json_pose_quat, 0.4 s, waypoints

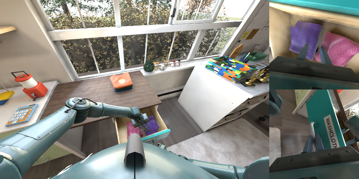R 280 -86 683, 44 78 -45, 53 17 83, 12. L 426 -67 708, 9 -30 -95, -27 91 -32, 40. Base. Head 0 43. Camera 112 0 1378, 73 0 -68, 0 -100 0
{"right": {"position": [0.280, -0.086, 0.683], "rotation": [0.035, 0.373, 0.764, 0.526], "gripper": 0.012}, "left": {"position": [0.426, -0.067, 0.708], "rotation": [0.021, -0.144, 0.977, -0.159], "gripper": 0.040}, "base": [0.000, 0.000, 0.000], "head": [0.001, 0.753]}

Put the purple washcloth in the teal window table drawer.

{"right": {"position": [0.277, -0.085, 0.683], "rotation": [0.030, 0.378, 0.759, 0.529], "gripper": 0.000}, "left": {"position": [0.424, -0.056, 0.733], "rotation": [0.021, -0.148, 0.974, -0.169]}, "base": [0.000, 0.000, -0.001]}
